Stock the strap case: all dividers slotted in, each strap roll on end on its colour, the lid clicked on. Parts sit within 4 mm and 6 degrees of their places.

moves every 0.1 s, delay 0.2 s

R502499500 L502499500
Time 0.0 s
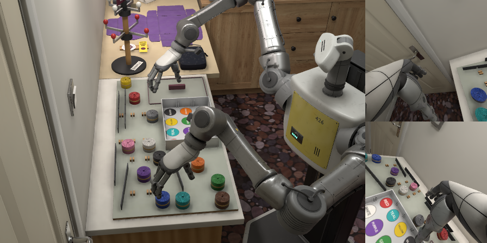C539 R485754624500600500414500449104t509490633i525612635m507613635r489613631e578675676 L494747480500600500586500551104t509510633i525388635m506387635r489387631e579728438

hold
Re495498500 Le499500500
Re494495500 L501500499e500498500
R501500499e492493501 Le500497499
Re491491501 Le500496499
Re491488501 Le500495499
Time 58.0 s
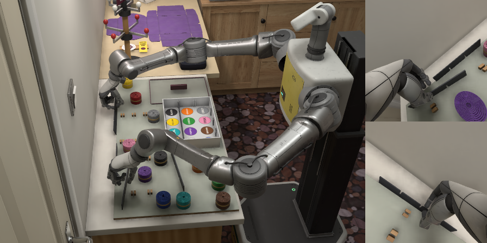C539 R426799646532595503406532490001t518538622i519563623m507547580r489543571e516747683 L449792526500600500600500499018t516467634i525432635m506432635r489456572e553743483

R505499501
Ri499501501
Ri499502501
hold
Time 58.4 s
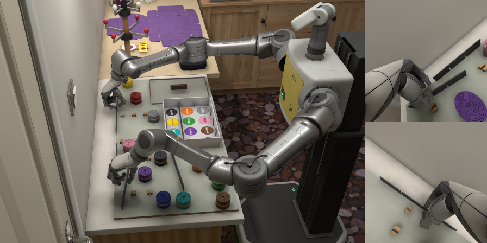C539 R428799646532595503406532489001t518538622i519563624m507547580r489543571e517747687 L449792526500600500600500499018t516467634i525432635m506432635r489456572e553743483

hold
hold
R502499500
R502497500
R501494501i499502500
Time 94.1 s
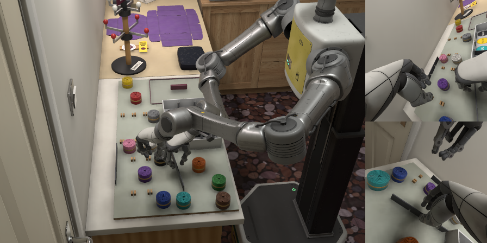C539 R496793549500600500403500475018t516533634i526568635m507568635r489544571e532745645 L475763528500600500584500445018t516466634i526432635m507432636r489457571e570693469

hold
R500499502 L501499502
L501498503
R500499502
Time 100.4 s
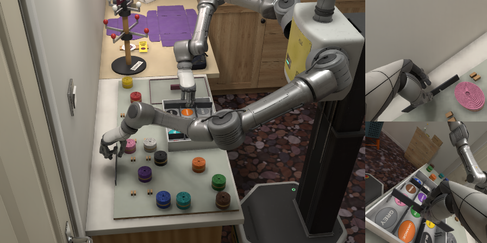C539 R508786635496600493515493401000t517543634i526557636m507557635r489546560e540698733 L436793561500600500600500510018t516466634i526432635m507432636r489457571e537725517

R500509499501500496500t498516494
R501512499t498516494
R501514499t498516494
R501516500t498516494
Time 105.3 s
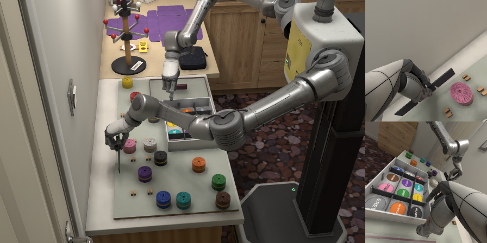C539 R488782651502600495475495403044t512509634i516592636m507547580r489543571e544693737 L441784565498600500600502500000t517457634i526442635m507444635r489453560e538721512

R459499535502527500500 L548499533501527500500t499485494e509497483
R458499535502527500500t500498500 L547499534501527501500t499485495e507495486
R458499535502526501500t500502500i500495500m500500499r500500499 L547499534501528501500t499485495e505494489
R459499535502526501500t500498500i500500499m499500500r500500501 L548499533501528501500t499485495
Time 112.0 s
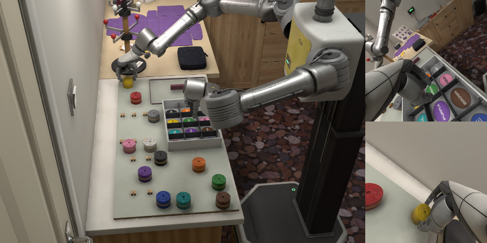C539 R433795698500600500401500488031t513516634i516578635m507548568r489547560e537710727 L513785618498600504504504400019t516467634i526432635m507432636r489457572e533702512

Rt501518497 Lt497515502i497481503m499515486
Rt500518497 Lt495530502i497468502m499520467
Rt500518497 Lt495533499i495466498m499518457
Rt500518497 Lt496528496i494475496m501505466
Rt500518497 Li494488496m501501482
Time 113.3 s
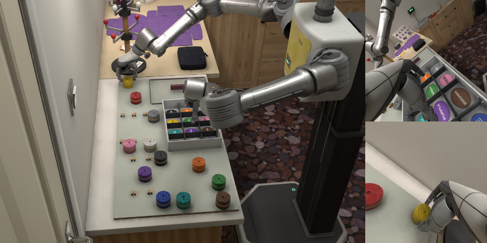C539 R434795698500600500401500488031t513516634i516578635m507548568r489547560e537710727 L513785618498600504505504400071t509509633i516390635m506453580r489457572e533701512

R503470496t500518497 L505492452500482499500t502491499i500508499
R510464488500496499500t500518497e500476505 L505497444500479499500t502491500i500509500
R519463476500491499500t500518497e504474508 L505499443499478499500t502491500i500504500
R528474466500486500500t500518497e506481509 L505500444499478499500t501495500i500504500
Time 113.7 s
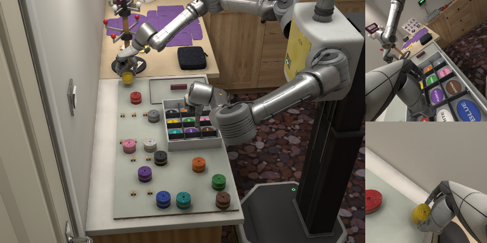C539 R434786697500600500401500487031t513516634i516578635m507548568r489547560e538706729 L514781603498600503525504403050t511496634i516405635m506453580r489457572e541704498

R534489458500483500500t500518497e506491507 L505500445499478499500t501496500
R537498454500481499500t500518497e504496504 L505501444499478499500t500499500i500503500
R537500453499481499500t500518497e501497501 L504502444498478499500t500493500i500508500m500500498r500499498
R537499452499481499500t500518497 L504505447498479499500t500499500i499500500m501500500r501500500
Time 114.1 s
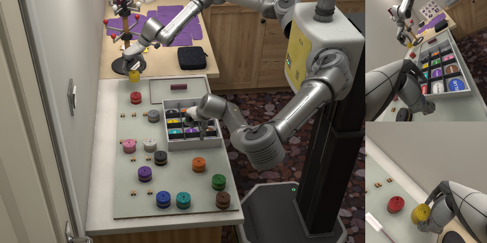C539 R445778683500600501405500468031t513516634i516578635m507548568r489547560e541698734 L516781580499600502554502416041t512489634i516411635m506453580r489457572e558709479

R538499453499481499500t500518497 L504509451499481499500i500498500m500500501
R538501453500481499500t500518497 L504517463499486500500r500500501
R537500453500481500500t500518497 L502520478499492500500
R537500453499481500500t500518497 L501515491499496500500
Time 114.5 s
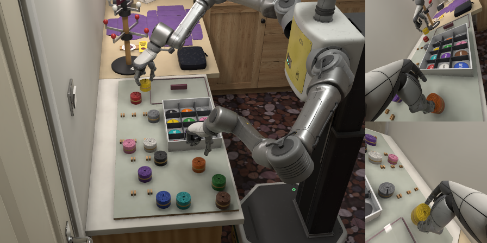C539 R460778664500600501417501444031t513516634i516578635m507548568r489547560e542697735 L517784558500600500576500435038t512487634i516412635m507453580r490457571e575710467

R537501454499481499500t500518497e488498488
R537500454499481499500t500518497 L501500501e497499501
R537499454500480499500t500518497
R537498453500480499500t500518497
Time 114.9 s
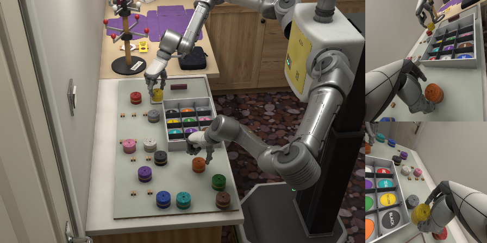C539 R474778645500600501435501424031t513516634i516578635m507548568r489547560e539697732 L517789555500600500579500439039t512488634i516411635m506453580r489456572e580714465

R537503455500482499500t499518497
R527516467499487500500t499518497
R514533484499493500500t499518497
R506538496t499518497
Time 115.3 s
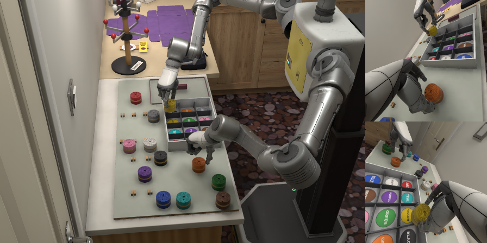C539 R489779626500600501457501410031t513516634i516578635m507548568r489547560e533697725 L517789555500600500579500439039t512488634i516411635m506453580r489456572e580714465

R502530500t499518497
R501517501t499518497
Rt499518497
Rt499518497
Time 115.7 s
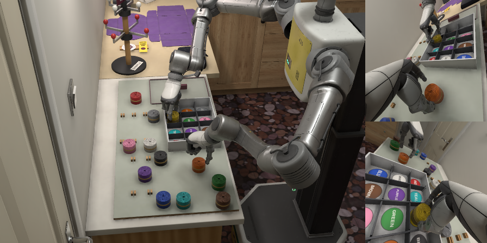C539 R491793623501600500461501408031t513516634i516578635m507548568r489547560e532707722 L517789555500600499579500439039t512488634i516411635m506453580r489456572e580714465

R501499500t499518497
Rt499518497
Rt499518497
R501499501t499518497
R500500502t499518497 L500499501
Rt499518497
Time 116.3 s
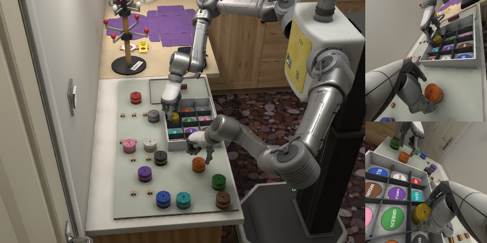C539 R491793623500600500460500408031t513516634i516578635m507548568r489547560e532709722 L517789555500600500579500439039t512488634i516411635m506453580r489456572e580714465

Rt499518497
Rt499518497
Rt499518497
Rt499511499i501489499 L501502501t501498500i500503500
R502501500t500502500i500498500 L501508501t501496500i500505500
R502502499t500499500i500500499 L500513500i500505500
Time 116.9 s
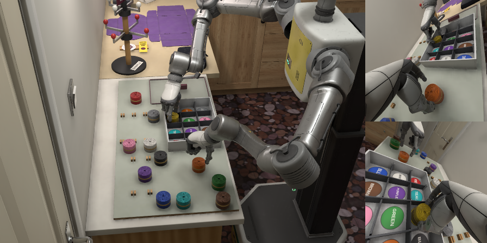C539 R490793624500600500460500408031t513516634i516578635m507548568r489547560e532709722 L517789555500600500579500439039t512488634i516411635m506453580r489456572e579714466

Ri500501500 L500514500i500505500
Rt500499500 L501511500t500498500i500505500
Rt500499500i500501500 L501506500i500505500
R502497501t499496500i500504500 Lt501497500i500499500
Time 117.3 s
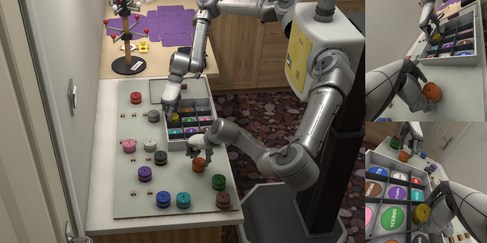C539 R491794623500600501461501408033t513515634i516580635m507548568r489547560e532709721 L517794555500600500579500439033t513484634i516417636m506453580r489456572e579717466

R502489501t499494500i500509500m500499505r500498504 Lt500499500i500502500
R499480501499499499500t499495500i500509500m500499506r500499505 Lt500493500i500509499m500500498r500500498
R493476502499497496500t500499500i500505500m500500506r500499506 Lt500487498i501516497m500500496r500500497
R486480505499495492500t500503500i500501500m500500506r500499506 Lt501483497i502518496r500500497
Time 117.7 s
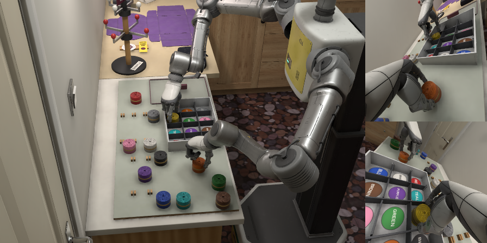C539 R491792624500600501460501408039t512511634i516585635m507548569r489547561e532708722 L517795555500600500579500439031t513483634i516418636m506453580r489456572e580718467

R480488508499494489500m500500506e484466480 Lt501484497m500500497r500500497e498500501
R477494508498494488500r500498504 Lt501482497i502518496m500500497r500500497
R477497507497493487500 Lt501482497m500500497r500500497
R474500508496491485500 L501496501t501482497m500500497r500500497
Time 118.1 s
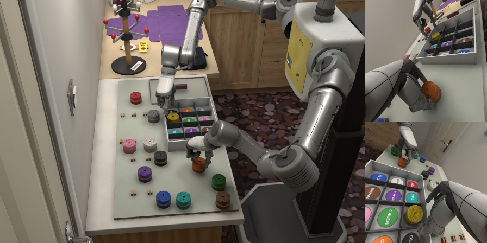C539 R486785626510600499466503406040t512512634i516589635m507547578r489545569e528694718 L517795555500600499579500439029t513482634i517420635m506453576r489456568e580718467

R469502510495490482500 L501493501t501482497m500500497r500499497
R470506509494490482500 L500486501t501482497m500500497r500499497
R478511507495492487500e488540455 L500476502t501482497m500500497r500499497
R488513505497495492500 L500466509t501482497m500500497
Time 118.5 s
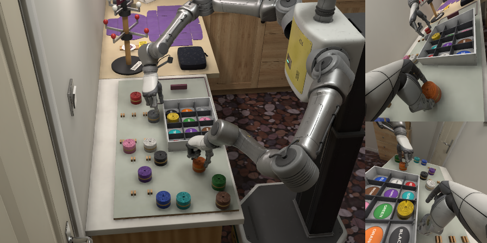C539 R475785629531595496478503402040t512512634i516589635m507547580r489543571e523703708 L517794555500600499579500439029t513482634i516421635m507453572r489456564e580718466

R497508504 L499459522500499500500t501482497m500499498r500499498
L497462536500497500500t501482497m500499498r500498499
L496475548500496500500t501482497m500499499e459506529
R500500501500500500500 L494488556500496500500t501482497e454516537
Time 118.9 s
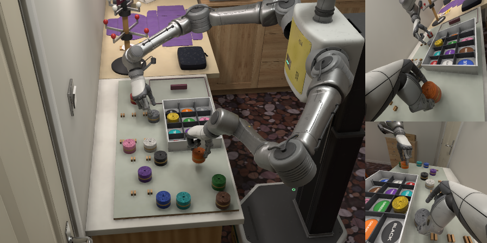C539 R469789631544590494486500401040t512512634i516589635m507547580r489543571e520714696 L516782559500600500579500439029t513482634i516421635m507453569r489455561e576711467

R500500501 L493496558500495500500t501482497e454522544
L493499558500495500500t501482497e457523548
R502498500 L494499558500495500500t501482497e460520551
L495499557500496501500t501482497e464517554
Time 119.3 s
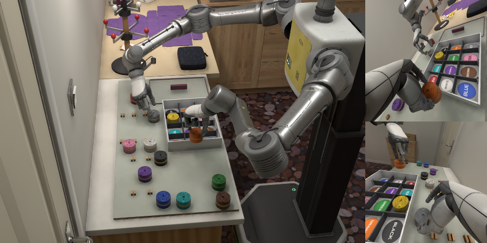C539 R468789631544590494486500401040t512512634i516589635m507547580r489543571e520715695 L513776580500600500583500444030t513482634i516421635m507452568r489453560e559716480

L495499557500495501500t500482497e468515555
L494499557500495501500t500482497e471512557
L494499557500495500500t500482497
L494499557500495500500t500482497
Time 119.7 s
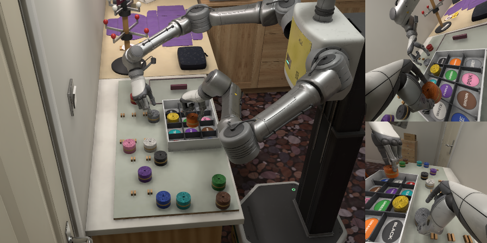C539 R469789631544590494486500401040t512512634i516589635m507547580r489543571e520714696 L511776604500600499587500450030t513482634i516421635m507452568r489453560e544724503

L494498557501495501500t500482497
L494501555501496501500t500482497e488505557
L494507551500496501500t500482497e493505554
L496518540500497501500t500482497e499511543
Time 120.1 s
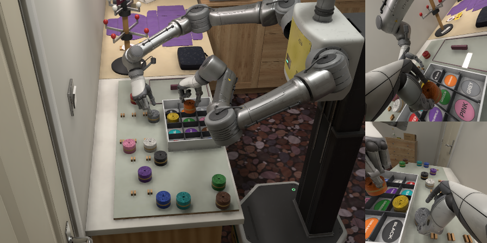C539 R468789631544590494486500401040t512512634i516589635m507547580r489543571e520714696 L508776628501600499590499457030t513482634i516421635m507452568r489453560e535728527

L498533522501498501500t500482497e506519524
L500539505t500482497
L500534497t500482497
L501524497t500482497
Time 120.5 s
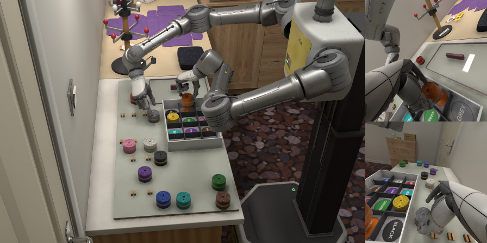C539 R469789632544590494486500401040t512512634i516589635m507547580r489543571e520714696 L506783645501600499592499461030t513482634i516421635m507452568r489453560e534732546

Lt500482497
L501502499t500482497
Lt500482497
Lt500482497
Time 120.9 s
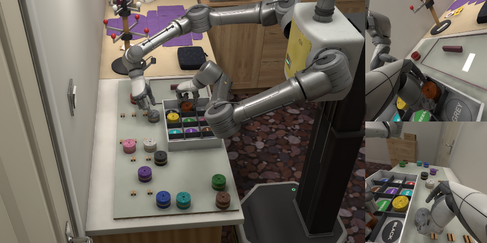C539 R468789631544590494486500401040t512512634i516589635m507547580r489543571e520714696 L505794645500600499592500461030t513482634i516421635m507452568r489453560e537738546

Lt500482497
Lt500482497
R502498498 L501499498t500482497
Lt500482497
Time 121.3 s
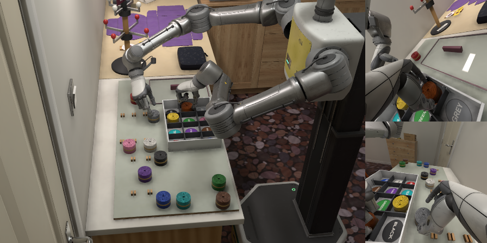C539 R468789631544590494486500401040t512512634i516589635m507547580r489543571e520714696 L505794645500600500592500461030t513482634i516421635m507452568r489453560e537738545

R502498498 Lt500482497
Lt500482497
Lt500482497
R502500499t500499500i500499500 L502500499t500485498i502514498
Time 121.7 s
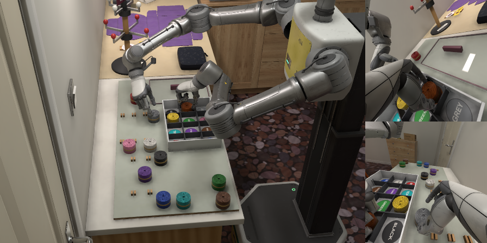C539 R469789631544590494486500401040t512512634i516589635m507547580r489543571e520714696 L505794644500600500592500461030t513482634i516421635m507452568r489453560e537738545

R502504499t500502500i500495500 Lt500494499i501505499
R502510500t500503500 L502501498t500501500i499500500
R502513500i500495500 L502501498i499500500
R502512499t500502500i500495500 Lt500501500i500499500
R502507499t500502500i500495500 Lt500501500
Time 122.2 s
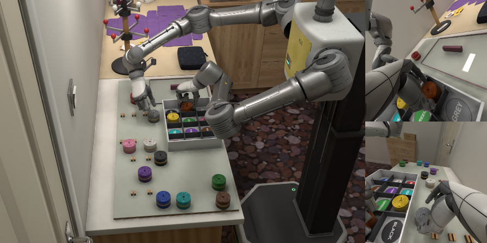C539 R469791631544590494486500401037t513514634i516585635m507547580r489543571e520716695 L506794644500600500592500461031t513483634i516419635m507452568r489453560e537738545

Rt500502500i500495500 L501498499t500503500i501498500
Rt500503500i500498500 L501490499t499506500i500493500m500501503r500501503
Rt500504500i501495499 L501481499t499504500i500491500m500501506r500502506
Rt500511499i501488498m500500497r500500497 L499477493t500501500i500495500m500500506r500503507e493486494
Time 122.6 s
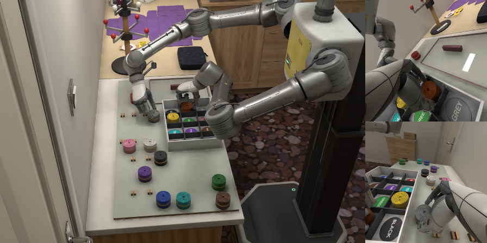C539 R469795631544590494486500401032t513515634i516581636m507547580r489543571e521718693 L506794644500600500592500461034t513485634i516418635m507452568r489453560e537738545

Rt501517497i502483496 L497478485i500499500m500500507r500502507e494485486
Rt501516498m500500496r500500497 L493481470m500500506e497486472
Rt501518497i502482496m500500497r500500497 L489484458m500500505r500500503e500487461
R501495499t501518497m500500497r500500497 L487487450m500500503e503487454
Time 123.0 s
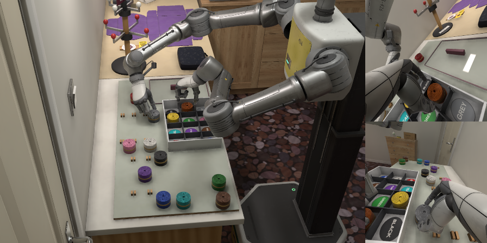C539 R469795631544590494486500401030t513517634i516579635m507548577r489543569e521718693 L505786641500600500592500461040t512488634i516410635m507453575r489456568e535734542

R501490499t501518497m500500497r500500497 L486490449e506488454
R502480500t501518497m500500497r500501497 L486490449e509487455
R503471500t501518497m500500497r500501497 L486491450e511486456
R509461501500496501500t501518497m500500497r500501497 L487491450e513485457
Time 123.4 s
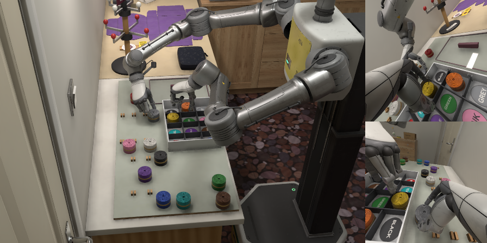C539 R469793631544590494486500401030t513517634i516579635m507548574r489543565e521717694 L500781623500600500592500461040t512488634i516411635m507453580r489456571e536729524

R518456503499491502500t501518497m500500497r500501498 L487491449e515486458
R532466506499484503500t501518497m500501497 L487491450e516485461
R544482509499478503500t501518497r500501499 L488493453e516485465
R550494511500474502500t501518497r500502499 L490497462e514489473
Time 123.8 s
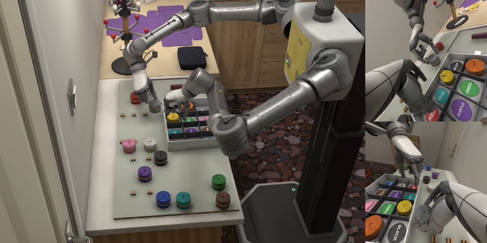C539 R472779632542590496492500400030t513517634i516579635m507548570r489545562e521708701 L493778602500600500592500461040t512488634i516411635m507453580r489456571e541723506

R551498512500473501500t501518497 L493500472e510494483
R551499511500472501500t501518497 L496501485e506497490
R552500511500472500500t501518497 L499500494
R552500511501472498500t501518497e500498501
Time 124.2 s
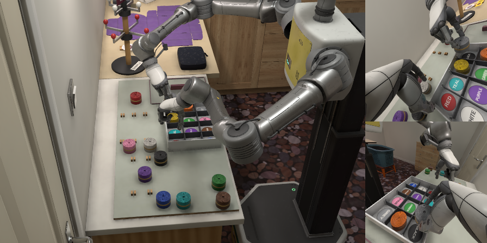C539 R490775636537592509525500403030t513517634i516579635m507549568r489547560e525704710 L489776586500600500592500461040t512488634i516411635m507453580r489456571e547718494

R551501511502472497500t501518497e499497499
R549507510503474497500t501518497
R546516509503476496500t501518497
R533528507502483496500t501518497
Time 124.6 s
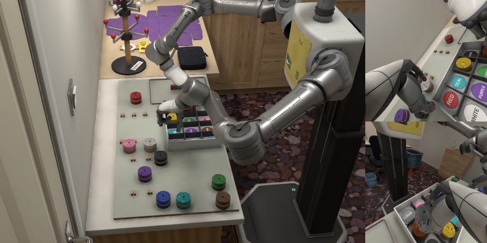C539 R511775642531592524561500421030t513517634i516579635m507549568r489547560e526702714 L488776585500600500592500461040t512488634i516411635m507453580r489456571e548718493

R518537503501491497500t501518497
R507536501t501518497
R502528500500499500500t501518497e499516491
R501515500t501518497
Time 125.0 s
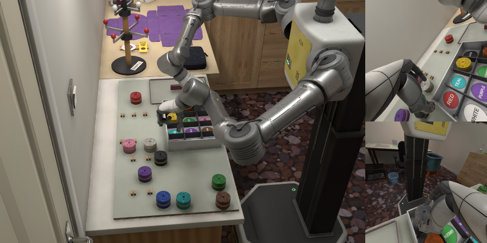C539 R524785645528590534578499438030t513517634i516579635m507549568r489547560e526709712 L488776585500600500592500461040t512488634i516411635m507453580r489456571e548718493

Rt501518497
Rt501518497
Rt501518497
Rt501518497
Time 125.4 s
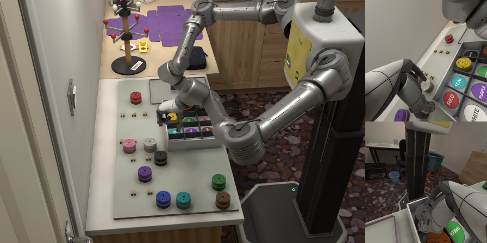C539 R524793645528590534579499438030t513517634i516579635m507549568r489547560e526714710 L488776585500600500592500461040t512488634i516411635m507453580r489456571e548718493

Rt501518497
R501499500t501518497 L501499501
Rt501518497
R501499501t501518497 L501499501
Rt501518497
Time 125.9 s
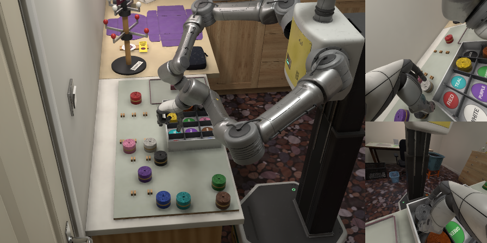C539 R524793645527590534579499438030t513517634i516579635m507549568r489547560e526713710 L488776585500600500592500461040t512488634i516411635m507453580r489456571e548718493

Rt501518497
Rt501518497
R501500500t500510499i501490499 L497500499500501500500
R501501501t500501500i500499500 L489503499500504500500
R501502501t500499500i500501500 L480507498500508500500
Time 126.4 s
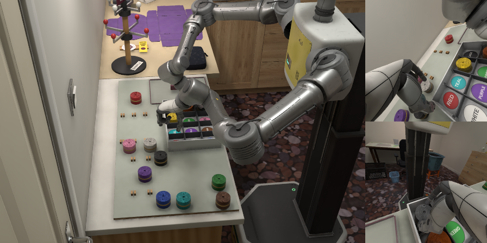C539 R524793645527590534579499438030t513517634i516579635m507549568r489547560e526713710 L488777585500600500592500461040t512488634i516411635m507453580r489456571e548718493

L471511497500512500500
Rt500499500 L466514497500513501500
R500500499t500499500i500501500 L467518497501513501500
R499495498t499495500i500504500 L473519497501510501500e490497514
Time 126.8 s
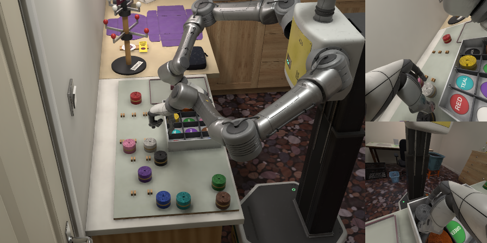C539 R524794646527590534579499438033t513516634i516581635m507549568r489547560e526714710 L479780584501600499586499449040t512488634i516411635m507453580r489456571e546716495

R498486496t499493500i500509500m500499505r500498505 L483518498500506501500e492499512
R496477497500501501500t499492500m500499506r500497507 L493513498500503501500e496504508
R494474499501503503500t500497500i500504500m500500506r500497507 L499507500e499505504
R485475503502508507500t500502500m499500507r500499506 Le499503503
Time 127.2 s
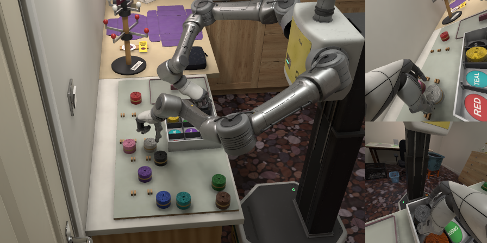C539 R523791645527590534579499438041t512511634i516587635m507548570r489545563e526713710 L468788583500600499579500439040t512488634i516411635m507453580r489456571e542715500

R473481508503515513500t501504500 L502499500500500500500
R463487512503520517500m500499505
R459494513503523519500r500500501
R459498512502523519500
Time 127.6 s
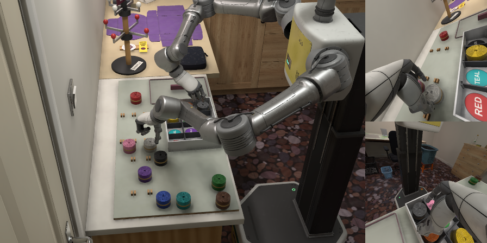C539 R514782646520592533568511427041t512512634i516589635m506547578r489544570e527705714 L468789583500600500579500438040t512488634i516411635m507453580r489456571e542716501

R459499511502523520500e509489515
R459499511501523520500e509490514
R459498512499523520500 L501499499
R459499513498523520500
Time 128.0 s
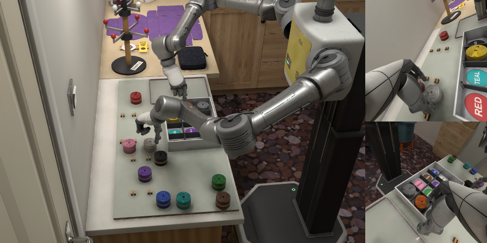C539 R496781652506594532535528411039t512512634i516589635m507547580r489544571e531699721 L468789584500600500579500438040t512488634i516411635m507453580r489456571e542716501

R459500512497523520500
R459500512497523520500
R460500511496523519500
R459500511495523519500
